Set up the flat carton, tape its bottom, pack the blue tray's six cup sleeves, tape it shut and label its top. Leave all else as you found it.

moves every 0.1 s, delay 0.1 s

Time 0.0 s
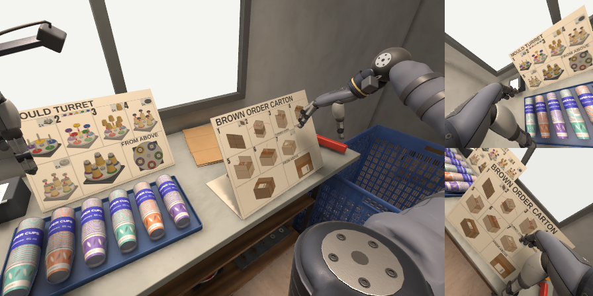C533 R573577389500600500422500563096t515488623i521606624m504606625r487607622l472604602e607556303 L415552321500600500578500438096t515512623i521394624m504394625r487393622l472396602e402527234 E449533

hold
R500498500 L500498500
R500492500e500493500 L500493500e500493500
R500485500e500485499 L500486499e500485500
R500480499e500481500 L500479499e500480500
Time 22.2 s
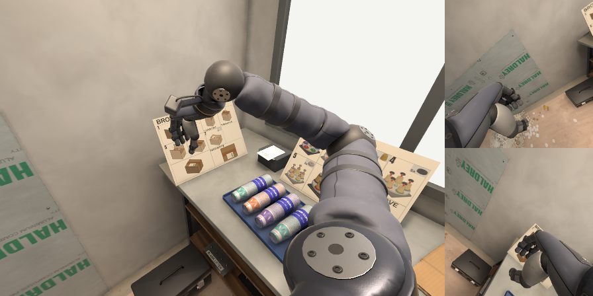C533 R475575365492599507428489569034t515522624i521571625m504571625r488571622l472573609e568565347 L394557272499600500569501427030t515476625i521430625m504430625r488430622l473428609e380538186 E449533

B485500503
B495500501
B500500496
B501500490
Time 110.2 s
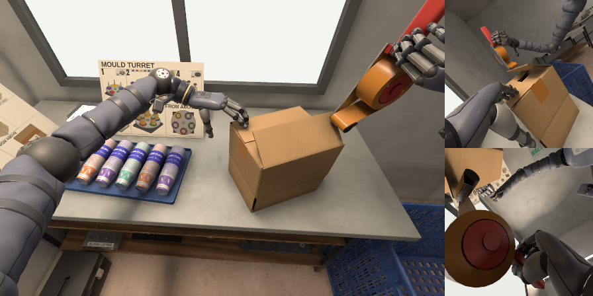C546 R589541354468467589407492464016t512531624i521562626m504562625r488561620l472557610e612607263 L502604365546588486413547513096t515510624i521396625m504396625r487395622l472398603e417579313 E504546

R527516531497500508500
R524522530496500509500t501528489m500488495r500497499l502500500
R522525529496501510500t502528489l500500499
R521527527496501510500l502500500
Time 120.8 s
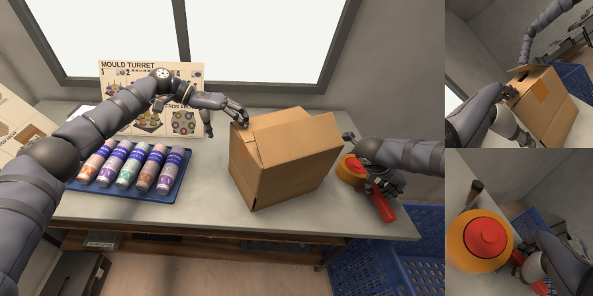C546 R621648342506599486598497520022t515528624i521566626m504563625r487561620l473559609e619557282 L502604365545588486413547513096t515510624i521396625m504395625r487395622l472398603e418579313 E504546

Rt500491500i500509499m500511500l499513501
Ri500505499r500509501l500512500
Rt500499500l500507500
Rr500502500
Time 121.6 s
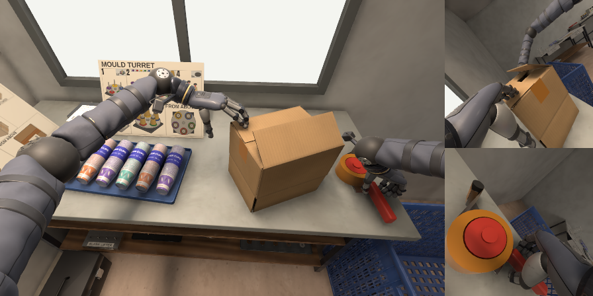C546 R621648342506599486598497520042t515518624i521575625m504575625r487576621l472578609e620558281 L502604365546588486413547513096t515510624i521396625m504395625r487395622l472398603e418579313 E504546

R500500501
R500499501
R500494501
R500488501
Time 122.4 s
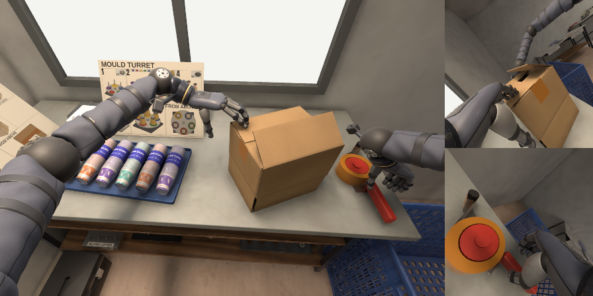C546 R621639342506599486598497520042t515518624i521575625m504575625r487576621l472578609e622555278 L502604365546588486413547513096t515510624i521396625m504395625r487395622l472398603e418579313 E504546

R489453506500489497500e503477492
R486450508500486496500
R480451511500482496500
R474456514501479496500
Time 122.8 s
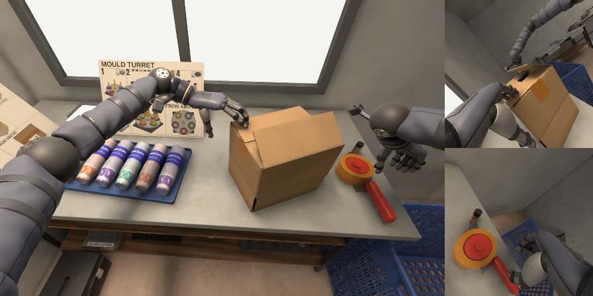C546 R617618344512599488593493535042t515518624i521575625m504575625r487576621l472578609e624546274 L502604365546588486413547513096t515510624i521396625m504395625r487395622l472398603e418579313 E504546

R470465516502477495500
R467472518503475495500e496485501
R466475519503474495500
R466475518503474495500
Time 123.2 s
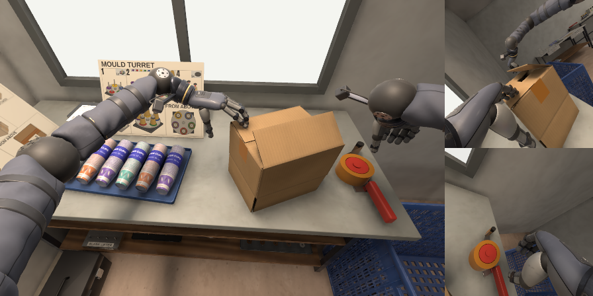C546 R605601351522598497575485565042t515518624i521575625m504575625r487576621l472578609e623539273 L502604365545588486413547513096t515510624i521396625m504396625r487395622l472398603e418579313 E504546

R466475518503474496500
R466476517504474496500 Lm500524502
R467478514504474496500e499491497
R468481509504474497500e502493493
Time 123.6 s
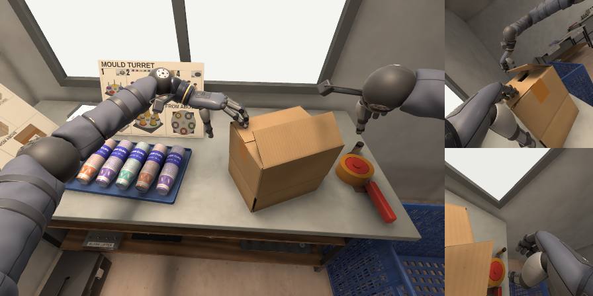C546 R590590359528595512542477588042t515518624i521575625m504575625r487576621l472578609e622535273 L502604365545588486413547513096t515510624i521396625m504396625r487395622l472398603e418579313 E504546

R471485500506474498500e509499485
R473490492506474500500 Lm500524501
R474493487506474501500
R475494486506474501500
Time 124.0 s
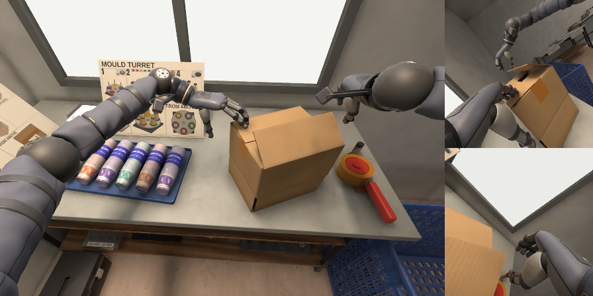C546 R576582359523593530504468595042t515518624i521575625m504575625r487576621l472578609e625534268 L502604365546588486413547513096t515510624i521396625m504395626r487395622l472398603e418579313 E504546

R475494486506474501500
R474494486506474501500
R474494486506474501500
R475495487505474501500e506503485
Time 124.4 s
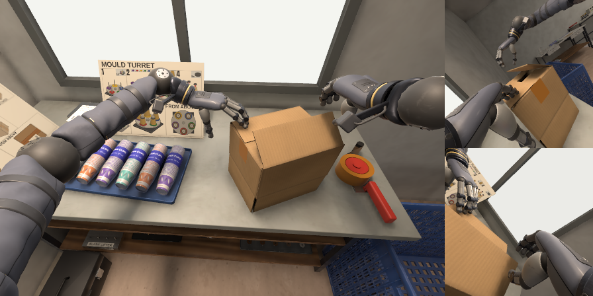C546 R564579353507589545467459585042t515518624i521575625m504575625r487576621l472578609e631540259 L502604365546588486413547513096t515510624i521396625m504396625r487395622l472398603e418579313 E504546

R475495488505475501500e504499488
R476494489505476501500e502498492
R482496492504481501500e501497495
R488497496503487501500e500499499 Lm500524500
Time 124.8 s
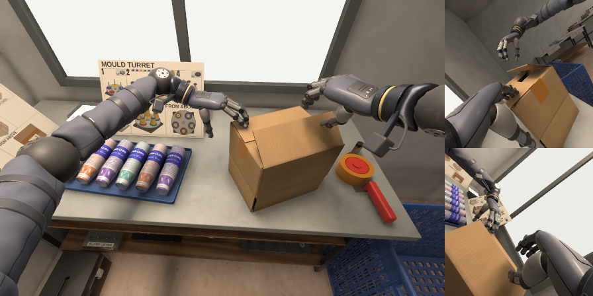C546 R552576347488585552438453563042t515518624i521575625m504575625r487576621l472578609e632540254 L502603365546588486413547513096t515510624i521396625m504396625r487395622l472398603e418579313 E504546

R494499499e501500499
Re500500500
R500502502500500500500
Lm501523501
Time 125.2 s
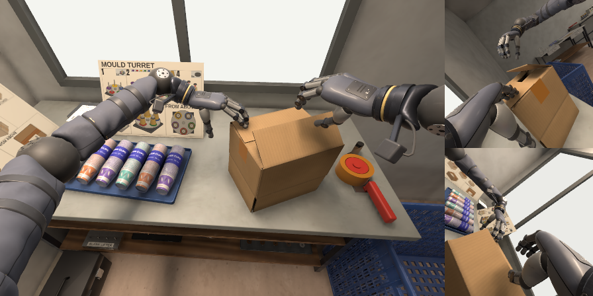C546 R549575345481583553432450554042t515518624i521575625m504575625r487576621l472578609e632540253 L502604365546588486413547513096t515510624i521396625m504396625r487395622l472398603e418579313 E504546

hold
R500503503t500504500i500496500m500496500r500495500l500496500
R501510506t500511500i500489500m500489500r500489500l500489500
R502517509t500508499i500497500m500499500r500496500l500495500
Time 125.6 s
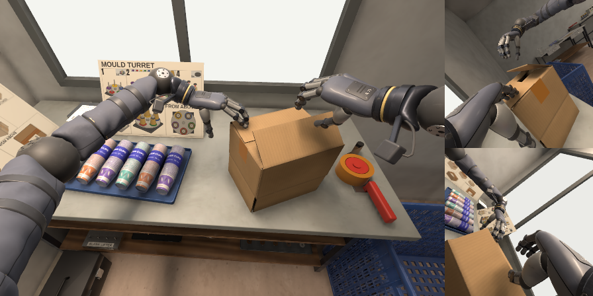C546 R549575345481583553432450554040t515519624i521574625m504574625r487575621l472577609e632540253 L502604365546588486413547513096t515510624i521396625m504396625r487395622l472398603e418579313 E504546

R502520510500499500500t500501500i500499500m500499500r500498500l500498500
R501520510t500502500i500496500m500496500r500497500l500497500
R500517510t500501501i500496500m500496500 Lm500522501
R498515510t500503500i500496500m500496500
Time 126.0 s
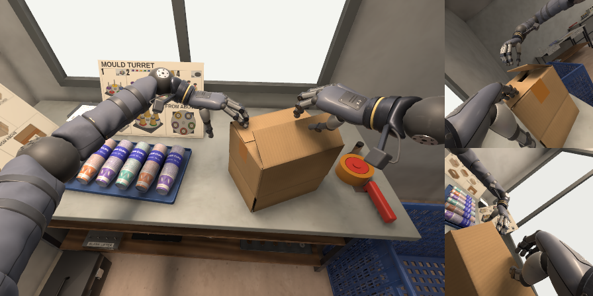C546 R550583348481583553431450553028t515526624i521569625m504569625r487568622l472570609e632543256 L502604365546588486413547513096t515510624i521396625m504396625r487395622l472398603e418579313 E504546

R498516509t500503500i500498500m500499500
R499519507500498499500t500507498i500496499m500498499
R502520503500495497500t501507498i500496499m500498499
R504519500501494496500t501507499i500496499m500497500
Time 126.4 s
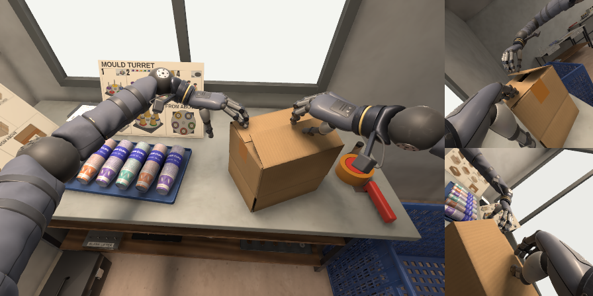C546 R549590352481583553430451552019t515531623i521564625m504565625r487565621l472567609e631546260 L502604365545588486413547513096t515510624i521396625m504396625r487395622l472398603e418579313 E504546

R504516497501494497500t501504499i500497499m500498500
R503513496501495497500t501502500i500497499m500498500
R502508498t501487504i500504501m500501501
Rt501482506m500502501
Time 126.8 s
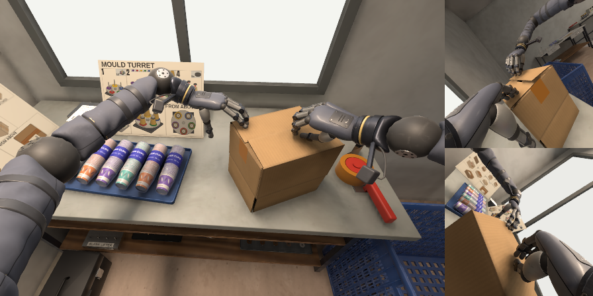C546 R551596350480583553424453545004t514542620i521559624m504563624r487565621l472567609e630542260 L502604365545588486413547513096t515510624i521396625m504396625r487395622l472398603e418579313 E504546

Rt501480506
R501503502t502480504
Rt502480503
Rt502479503 L498510502
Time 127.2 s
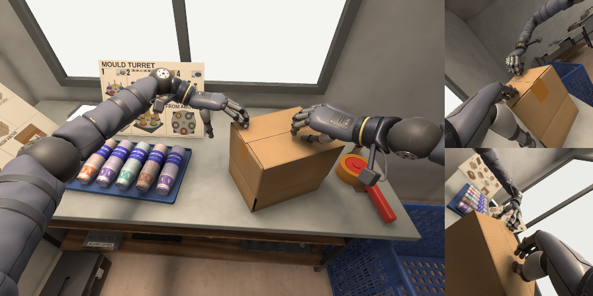C546 R551595350480582553423453544013t515537623i521564625m504564625r487565621l472567609e631542260 L502604365545588486413547513096t515510624i521396625m504395625r487395622l472398603e418579313 E504546

Rt502479503 L498498502
Rt502479503 L499486502500499505500
Rt502479503 L504478502502497505500
Rt501478503 L510475501505494505500m500507500e493479503
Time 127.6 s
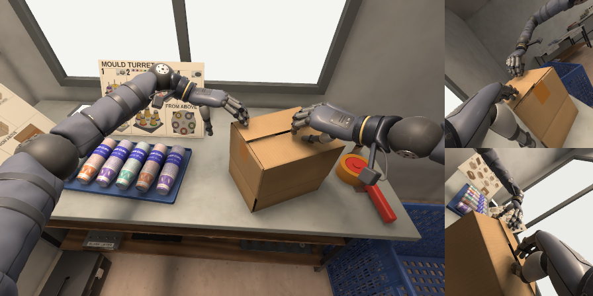C546 R550595350480582553423453544016t515533623i521564625m504564625r487565621l472567609e631541260 L502600364543589486412545513093t515510624i521396625m504408626r487395622l472398603e418577313 E504546

Rt502478503 L518476501509491507500m500497501e492476502
Rt502478503 L523480500512489507500m500484500
Rt502477503 L522489497510490505500m500482499
L518499494507493503500m500486498
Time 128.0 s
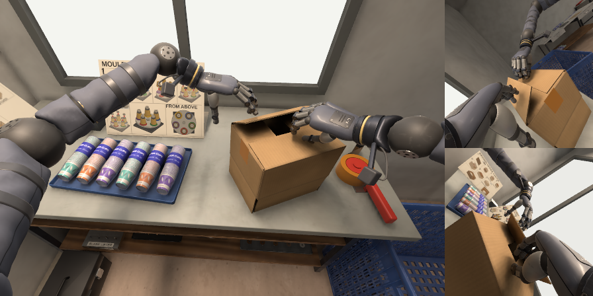C546 R550595350480582553423453544018t515532624i521564625m504564625r487565621l472567609e631541260 L509590365536593503407535507092t515510624i521396625m504410627r487395622l472398603e415568314 E504546

Rt501477502 L514509491504496502500
Rt501477502 L510516488501498501500
Rt501477502 L506520487m500499500
Rt501477502 L503521486499500500500
